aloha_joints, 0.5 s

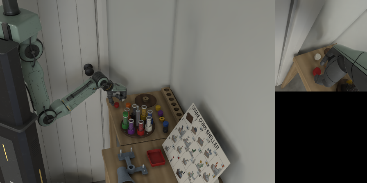R joints 30 -2 115 6 -74 -9, 516 -201 46, 3 -1 -100, 94 -35 3, 24, tips 19 27 148, 20 86 150, 8 53 89, -14 48 80. Torso joints 667. Base. Camera -1024 -1097 1415, 72 36 -59, 45 -89 1
[0.516, -0.036, 2.005, 0.106, -1.298, -0.149, 0.21, 0.019, 0.027, 0.148, 0.020, 0.086, 0.150, 0.008, 0.053, 0.089, -0.014, 0.048, 0.080, 0.667, 0.000, 0.000, 0.000]

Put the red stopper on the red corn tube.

[0.516, -0.048, 1.962, 0.108, -1.241, -0.155, 0.13, 0.020, 0.032, 0.148, 0.021, 0.081, 0.150, 0.008, 0.053, 0.089, -0.014, 0.048, 0.079, 0.667, 0.000, 0.000, 0.000]
